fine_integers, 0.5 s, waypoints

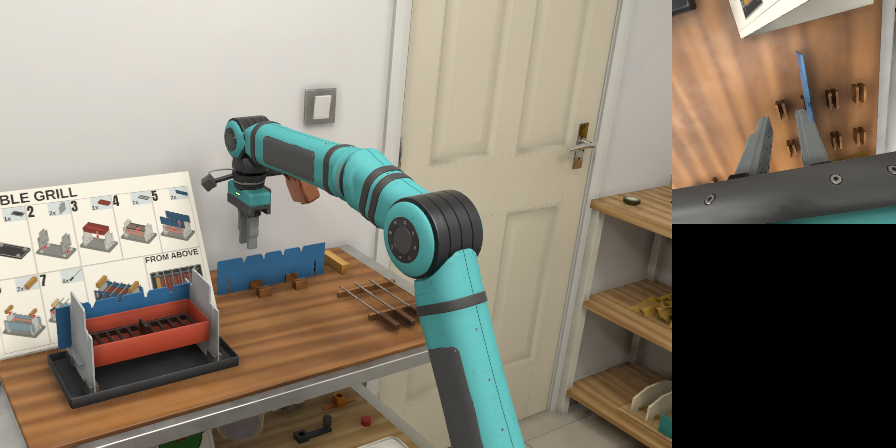R 883 86 142, -1 0 -100, 100 5 -1, 26. Camera -498 699 742, 81 -48 -35, -50 -87 6
88329,8604,14163,-21630,-22717,72,2586

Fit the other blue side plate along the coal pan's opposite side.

91960,697,11438,-21662,-22651,123,2586
